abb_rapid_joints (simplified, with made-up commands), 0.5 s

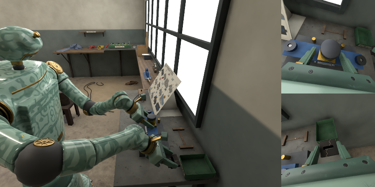R joints 104 35 -117 85 -151 49 67, 705 -219 87, 76 2 -65, 3 -100 1, 54. L joints 49 -13 -30 84 134 103 -2, 644 9 106, 72 1 -69, 0 -100 -1, 76. Torso joints 298. Base. Camera 545 -629 615, 6 88 -46, 100 -7 0
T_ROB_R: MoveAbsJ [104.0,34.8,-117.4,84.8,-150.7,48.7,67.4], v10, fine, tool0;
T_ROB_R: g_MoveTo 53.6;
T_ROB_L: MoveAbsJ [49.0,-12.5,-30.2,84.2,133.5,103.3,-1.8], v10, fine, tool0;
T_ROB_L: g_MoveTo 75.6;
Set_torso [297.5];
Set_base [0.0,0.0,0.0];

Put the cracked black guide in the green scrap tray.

T_ROB_R: MoveAbsJ [94.6,15.6,-113.4,42.3,-123.8,35.6,44.1], v400, fine, tool0;
T_ROB_R: g_MoveTo 43.5;
T_ROB_L: MoveAbsJ [50.7,-2.4,-36.6,109.6,122.8,137.7,-17.6], v300, fine, tool0;
